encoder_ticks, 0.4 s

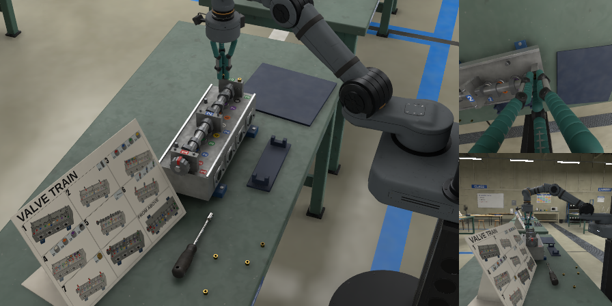R joints -4 24 51 51 -27 92 102, 669 -156 172, 0 0 -100, 50 -86 0, 8. Torso joints 756. Base. Camera 58 1404 1320, 27 -70 -66, -93 -36 1
2005,2323,2633,2632,1737,3098,3209,8,756,0,0,2048

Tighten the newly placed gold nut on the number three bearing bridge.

1958,2380,2652,2590,1718,3129,3566,0,756,0,0,2048
